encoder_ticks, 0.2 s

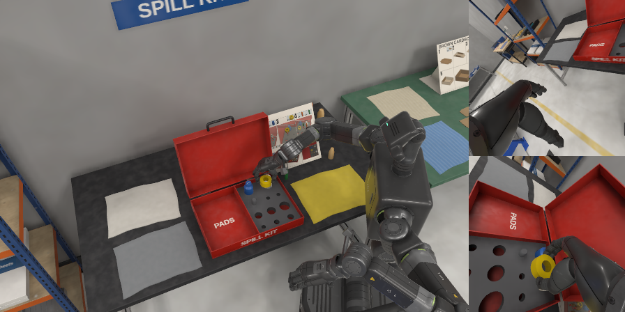R joints 59 40 -58 114 39 -91 58, 487 -153 156, -1 -1 -100, 100 1 -1, 45, tips 15 16 124, 24 77 125, 7 77 126, -10 43 56, -22 42 51. L joints 69 117 -41 135 102 -69 27, 269 397 337, 0 0 -100, -100 0 0, 96, tips 15 12 123, 21 -106 124, 4 -106 125, -13 -107 122, -28 -104 102. Torso joints 331. Base. Camera 341 983 1484, 17 -68 -71, -98 -19 -5
2724,2504,1386,3350,2493,1017,2710,45,15,16,124,24,77,125,7,77,126,-10,43,56,-22,42,51,2836,3381,1580,3586,3210,1259,2351,96,15,12,123,21,-106,124,4,-106,125,-13,-107,122,-28,-104,102,331,0,0,2048

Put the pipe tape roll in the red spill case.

2748,2431,1356,3264,2466,1034,2708,30,17,37,120,23,69,124,6,65,123,-11,42,56,-21,41,52,2836,3380,1583,3585,3213,1257,2351,96,15,12,123,21,-106,124,4,-106,125,-13,-107,122,-28,-104,102,330,0,0,2048
